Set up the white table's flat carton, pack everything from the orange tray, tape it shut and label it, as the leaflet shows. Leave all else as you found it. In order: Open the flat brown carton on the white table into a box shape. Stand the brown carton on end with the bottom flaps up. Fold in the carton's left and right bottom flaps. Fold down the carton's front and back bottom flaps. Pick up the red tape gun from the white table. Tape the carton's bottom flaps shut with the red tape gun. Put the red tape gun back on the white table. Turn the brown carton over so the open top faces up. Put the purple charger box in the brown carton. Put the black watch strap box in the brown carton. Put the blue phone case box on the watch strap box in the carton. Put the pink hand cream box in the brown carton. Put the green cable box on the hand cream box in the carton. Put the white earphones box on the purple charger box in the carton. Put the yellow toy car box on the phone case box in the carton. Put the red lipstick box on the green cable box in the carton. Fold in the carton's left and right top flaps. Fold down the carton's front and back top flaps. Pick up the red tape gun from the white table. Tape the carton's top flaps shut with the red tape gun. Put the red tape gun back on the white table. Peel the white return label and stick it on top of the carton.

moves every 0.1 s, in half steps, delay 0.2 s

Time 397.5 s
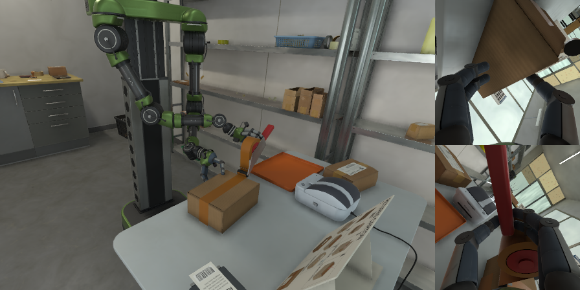C522 R552603533581498441468415459016t500482646i512515646m488515645e415581556 L499640503536540416575434501061t500540646i512462646m488462647e462590627

Lt500486499
R500498500
R502500500 Lt500485499
R506504501
R508504503
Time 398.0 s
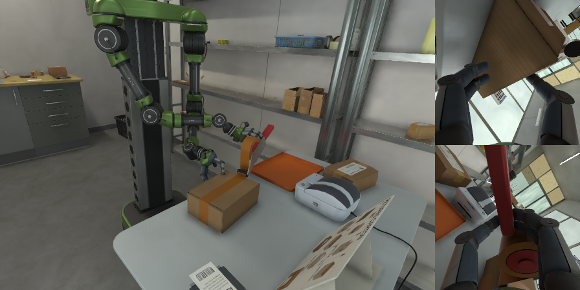C522 R552602533581498441468414460016t500482646i512515646m488515645e416581556 L500639503536540416575434501061t500540646i512462646m488462647e462590627

R508510503
R506514501
R504522499 Lt500485498
R500528498
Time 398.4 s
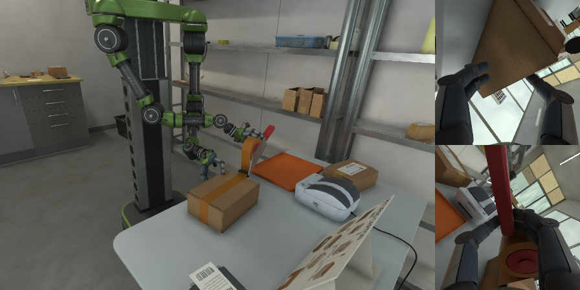C522 R554604534581498441468414460016t500482646i512515646m488515645e417580556 L500639503536540415575434501060t500540646i512462646m488462647e462590627

R498528498
R497524496
R497516496
Rt500530484m500477489
